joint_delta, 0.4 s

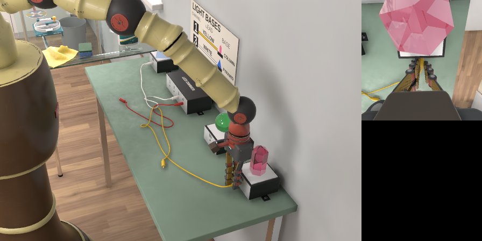R joints 17 75 19 39 0 46 -35, 770 -218 43, 0 0 -100, 31 -95 0, 11. Torso joints 406. Base. Camera 505 -1249 1026, 7 81 -58, 100 -8 1

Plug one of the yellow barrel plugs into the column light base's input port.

R495525482475501516504489 B500500500
